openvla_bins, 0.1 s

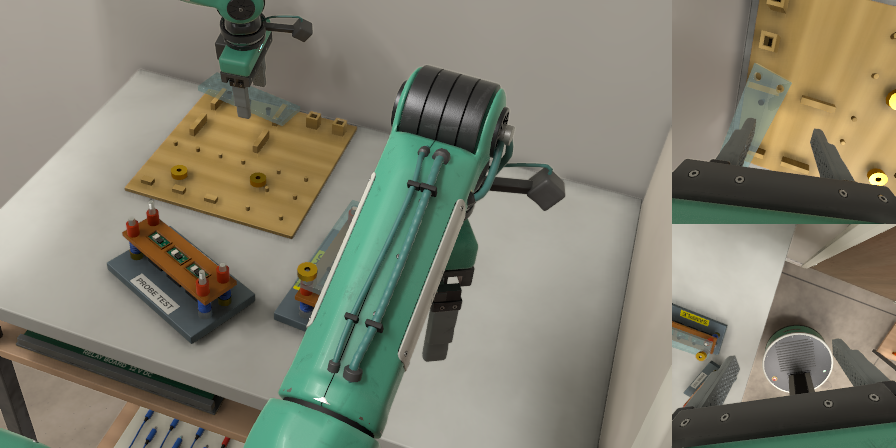R 79 70 836, -5 73 68, 15 68 -72, 110. L -137 -210 1450, 1 61 80, -27 77 -58, 65. Base. Camera 917, 5 -73 -68

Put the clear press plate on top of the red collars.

128 128 128 128 128 128 255 132 125 136 128 139 139 151 128 128 128
